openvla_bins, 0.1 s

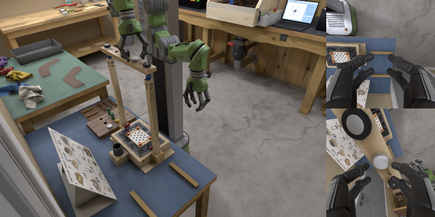R -119 -220 960, 13 90 42, 96 -21 16, 46, tips 18 -31 147, 18 31 147, -18 30 147, -18 -31 147. L 149 -15 1017, 7 80 60, 66 41 -62, 30, tips 18 23 147, 18 -23 147, -18 -23 147, -18 23 146. Base. Camera 1663, -6 -80 -60

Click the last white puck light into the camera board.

115 125 124 128 132 131 93 128 128 128 128 128 128 128 128 128 128 128 128 128 128 128 128 128 128 59 128 128 128 128 128 128 128 128 128 128 128 128 128 128 128
